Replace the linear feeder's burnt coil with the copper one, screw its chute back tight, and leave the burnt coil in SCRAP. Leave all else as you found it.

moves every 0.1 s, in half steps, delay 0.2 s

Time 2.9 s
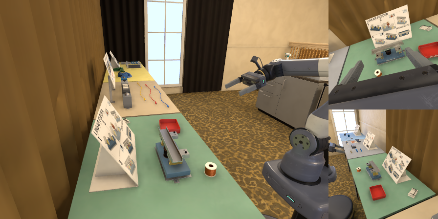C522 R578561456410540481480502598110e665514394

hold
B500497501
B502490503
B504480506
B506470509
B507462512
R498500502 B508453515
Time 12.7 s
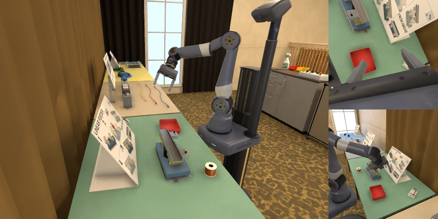C522 R497580527468581450410458489090e590510523

R482520433518446505500
R485520427518446505500
R489520421518446507500
R493518417516446507500
R498516414516446507500
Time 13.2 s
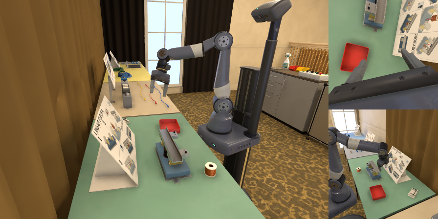C522 R492586509489589456431461439090e579510524

R502518408516444507500
R508516406514444507500
R514516405512446507500
R519516401511444509500
R524516403511444509500
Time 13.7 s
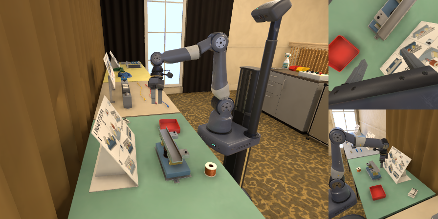C522 R492591486503595468474470408090e571512519

R528516404511446509500
R534516404509446509500
R538514404509446509500
R544514409509448509500
R548512411507448509500
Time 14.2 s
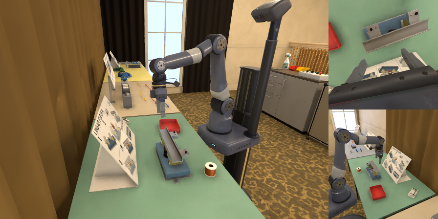C522 R500595459508598482526481405090e566514508

R552512415507448509500
R554512415507450509500
R559514420507452509500
R561512426507454509500
R554508439506460506500
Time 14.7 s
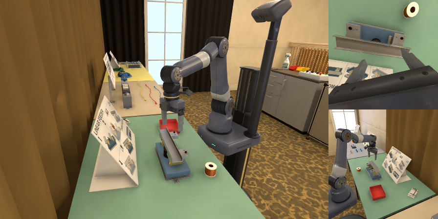C522 R513599435505600495569493428090e566517496

R539506458504472504500
R519502481502486502500
R506500496
hold
R500498502498500500500
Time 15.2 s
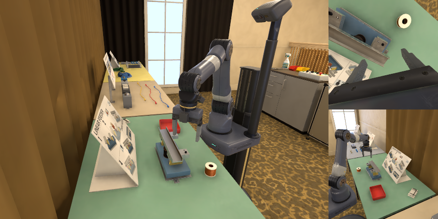C522 R525602421500600501588500453090e569519488

R500498502
hold
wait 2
R500498504
hold
R500498504
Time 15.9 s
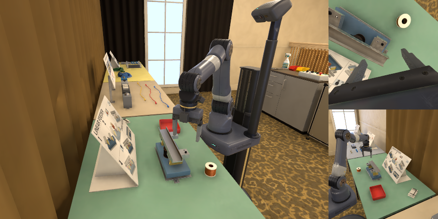C522 R525602420500600500588500453090e569519488

hold
hold
R502502504500520500460
R502506504500544500460
R502512504500570500460
R502516506500588500460
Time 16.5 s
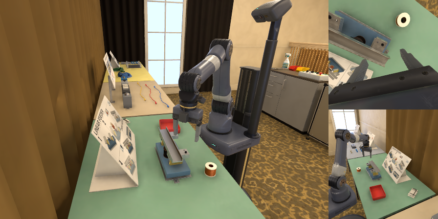C522 R525602421500600500583500444081e569519488

R502518506500596500460
R502518506498598500466
R502520506498600500500
R502518504500600500500
R504518504500598500500
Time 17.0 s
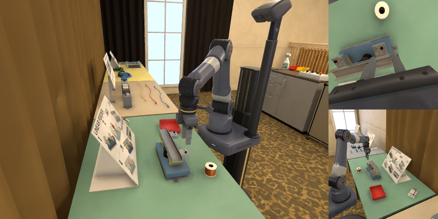C522 R525607422500600500513500401036e568519488

R504518506500600500500
R502518506500600500500
R502518506498598500500
R502518506498598502500
R502516506500594502500
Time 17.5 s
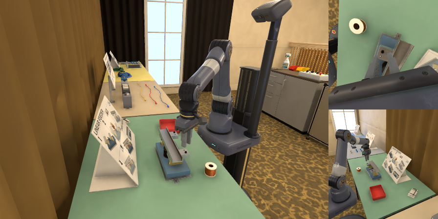C522 R526612423501600500428501430024e568520487

R502514504500578500500
R502510504500556500500
R502504502500530500500
hold
R500498502
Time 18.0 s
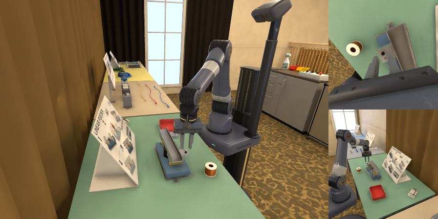C522 R526616424500600500400500492024e568520487

R500498502498500500500
hold
hold
R500502502
R500508502
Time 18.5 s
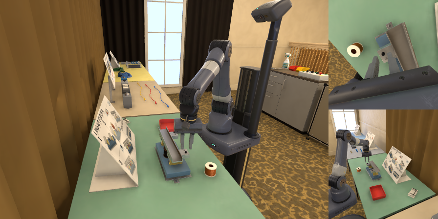C522 R526616423500600500400500494024e568520487

R500516502
R500520502
R500520502
R500518502
R500514502
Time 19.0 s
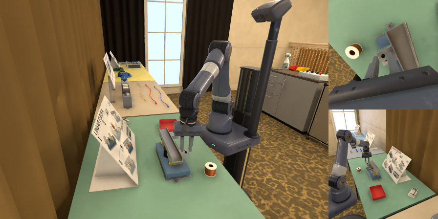C522 R526620423500600500400500494024e567521486

R500510502
R500508502
R500510502
hold
R500512502
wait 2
R500500502
R502492502
R502490502
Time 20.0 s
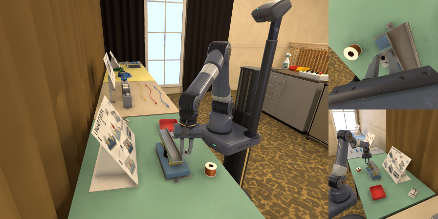C522 R526622423500600500400500494024e566522485

hold
hold
hold
R500498502500494500476
R500498502502482500500
R500498502502446500500
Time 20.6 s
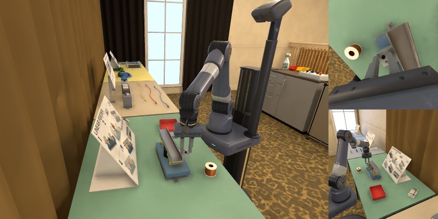C522 R526621423500600500400500494024e567521485

R500500502500410500500
R500498502500394500500
R500498502500390500500
R500498502500390500500
R500498502500388500500
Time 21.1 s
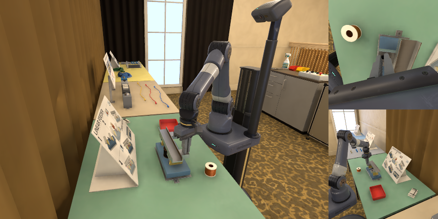C522 R526621423500600500427500432008e566521485

R500498502500390500500
R500498502500390500500
R500498502500388500500
R502498502500390500500
R502498502500388500500
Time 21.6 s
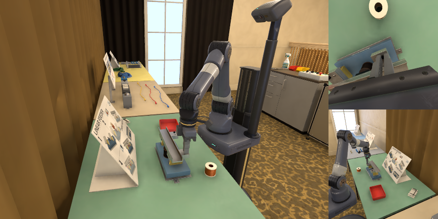C522 R526621423500600500521500402008e566521485

R500498502500388500500
R500498504502392500500
R500498504502390500500
R500498504500388500500
R500498504500388500500
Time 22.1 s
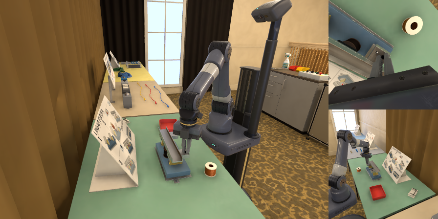C522 R526621423500600500595500468008e566521485

R500498504500390500500
R500498504502388502500
R500498504500390502500
R500498504500388500500
R500498504500392500500
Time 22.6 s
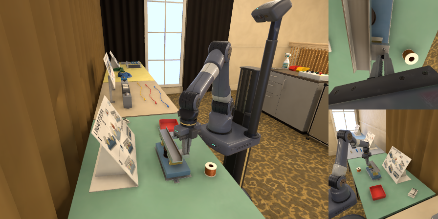C522 R526621423500600500575500566008e566521485

R500498504502390502500
R500498502500388502500
R500498502500388500500
R500498502500390500500
R500498502500398500500
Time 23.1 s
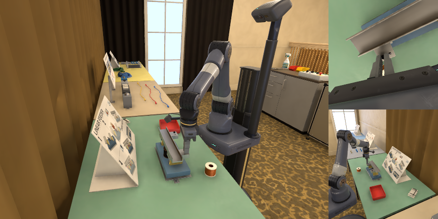C522 R526621423500600500482500598008e567521485

R500498502500434500500
R500498502500476500500
hold
hold
R500498502500548500510
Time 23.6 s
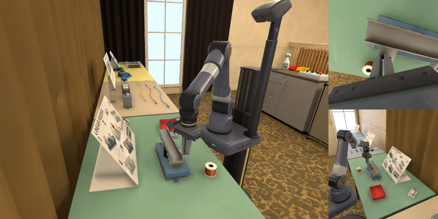C522 R526621423500600500429500571008e566521485

R500496502500594500507
R500496502500610502500
R500498502500612502500
R500498502498612500500
R500498504498610500500
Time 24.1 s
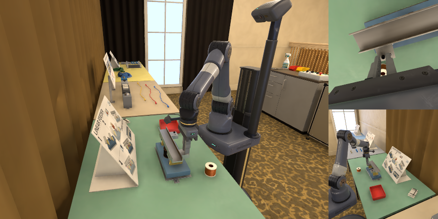C522 R526620423500600500488500599015e567521485

R500498504500612500500
R502500502500612500500
R502500502500612500500
R500498502498610500500
R500498502498612500500
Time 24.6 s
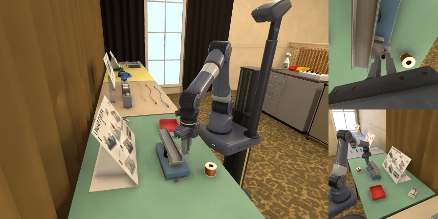C522 R526620423500600500580500561015e567521485

R500500502500610500500
R500500502500612500500
R500498502498612500500
R502498502498612500500
R502498502500612500500
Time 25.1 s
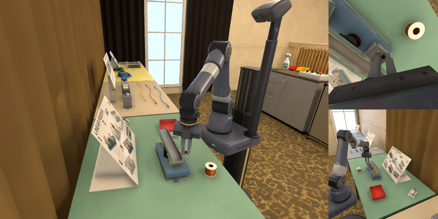C522 R526621423500600500593500462015e567521485

R500498502500610498500
R500498502498612500500
R500500502498614500500
R500498502498612500500
R500498504500610500500
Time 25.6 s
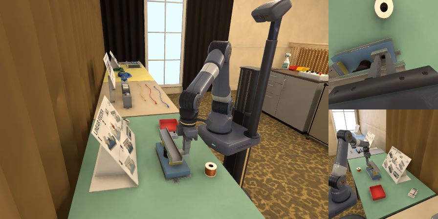C522 R526620423500600500513500401015e567521485

R500498504500612500500
R500500502500612500500
R500500502498610500500
R502500502498612500500
R502498502500612500500
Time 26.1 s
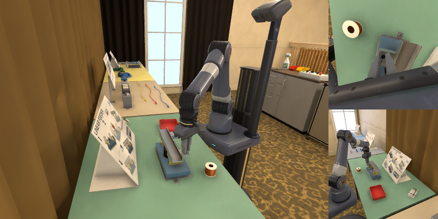C522 R526621423500600500421500439015e566521485

R500500502500614500500
R500502502500604500500
R500500502500568500500
hold
hold
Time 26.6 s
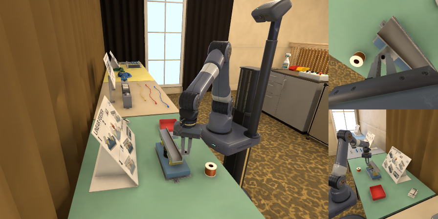C522 R526621423500600500405500532015e566521485

hold
R502500502500454500485
R502500502500408500500
R500500502500390500500
R500498502500388500500
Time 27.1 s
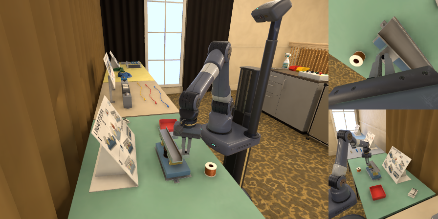C522 R526621423500600500401500514010e566521485

R500498500500386500500
R502498500500386500500
R502498502500388500500
R502498502500388500500
R502498502500386498500
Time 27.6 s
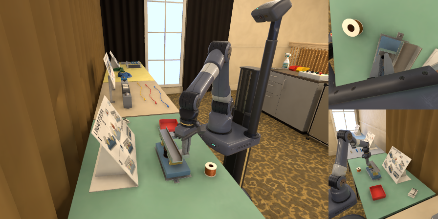C522 R526621423500600500438500421008e567521485

R502498502500388498500
R502498502500390500500
R502498502500390500500
R502498504502388500500
R502498504502386500500
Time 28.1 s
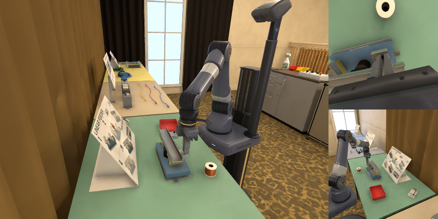C522 R526621423500600500537500407008e566521485

R502498504502388500500
R502498504502386500500
R502498504502388500500
R502498504502388500500
R500498504502388500500
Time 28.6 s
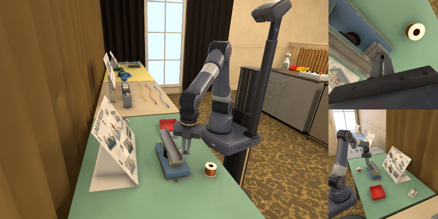C522 R526621423500600500599500486008e567521485

R500498504500390500500
R500498504500388500500
R500498504502388500500
R500498504502388500500
R500498504500390500500
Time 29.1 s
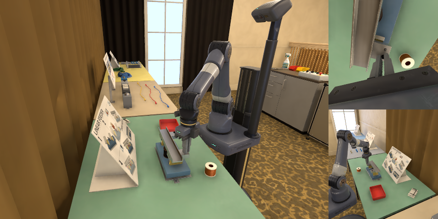C522 R526621423500600500561500579008e567521485

R498498504500386500500
R498498504500386500500
R498498502500390502500
R498498502500396502500
R498498502500436500500
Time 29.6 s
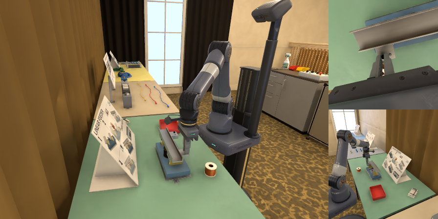C522 R526621423500600500462500592008e566521485

R498498502500476500500
hold
hold
R500498502498548502510
R500498502498594502507
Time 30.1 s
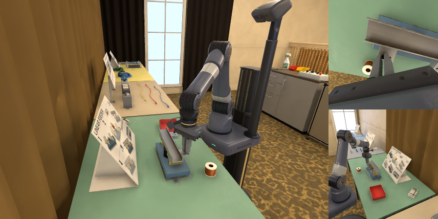C522 R526621423500600501429500570008e566521485

R500498502500612500500
R500498502500612500500
R500498502500612500500
R500498502498612500500
R500498502498614500500
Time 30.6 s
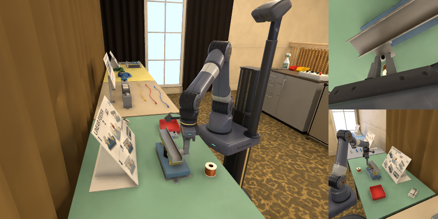C522 R526621423500600500507500600015e567521485

R500498502500614500500
R502500502500610500500
R502500502500610500500
R500498502498610500500
R500498502498614500500
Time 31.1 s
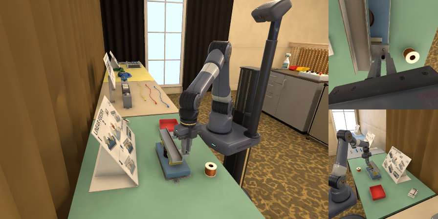C522 R526621423500600500590500544015e567521485

R500498504500612500500
R500498502500612500500
R500500502498614500500
R502500502498612500500
R502498502500610500500
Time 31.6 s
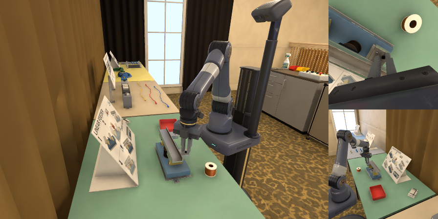C522 R526620423500600500582500443015e567521485

R500498502500612500500
R500498502498610500500
R500498502498612500500
R500498502498614500500
R500500502498612500500
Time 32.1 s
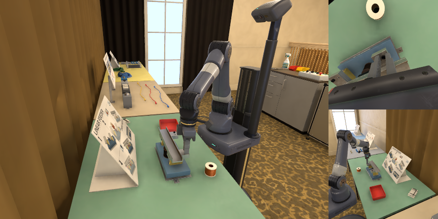C522 R526620423500600500492500400015e567521485

R500500502500612500500
R500498502500610500500
R500498502498610500500
R502498504498610500500
R502500504500614500500
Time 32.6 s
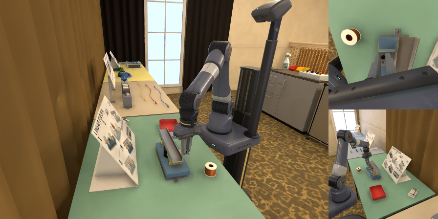C522 R526620423500600500410500456015e567521485

R500502502500604500500
R500500500500564500500
R500498502500522500500
hold
hold
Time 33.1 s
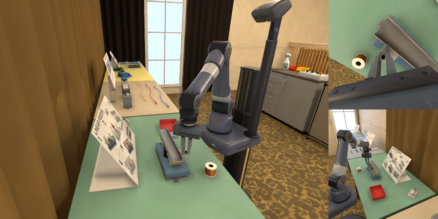C522 R526621423500600500407500536015e566521485

R500500502500454500485
R500500502500406500500
R502498502500390500500
R502498502500386500500
R502498502500386500500
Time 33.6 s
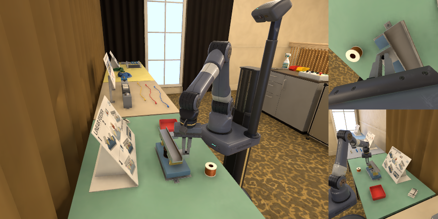C522 R526621423500600500400500493009e566521485

R502498502500390500500
R502498502500388500500
R502498502500386500500
R502498504500390500500
R502498504500388498500
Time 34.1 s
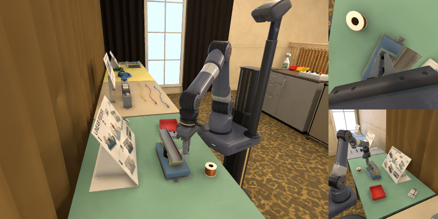C522 R526621423500600500457500410009e567521485

R502498504502388498500
R500498504502388500500
R500498504500390500500
R500498502500388500500
R500498502500388500500
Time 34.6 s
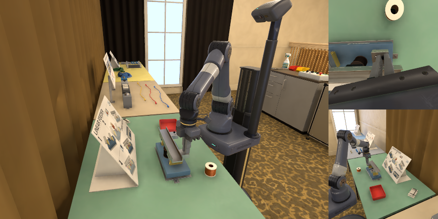C522 R526621423500600500556500417008e566521485

R500498502500386500500
R500498502500388500500
R500498502500388502500
R500498502500388502500
R502498502500390500500
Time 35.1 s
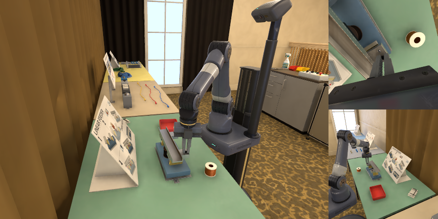C522 R526621423500600500600500508008e566521485

R502498502500388500500
R502498502500390500500
R502498502502388500500
R502498502502388500500
R502498502500388500500
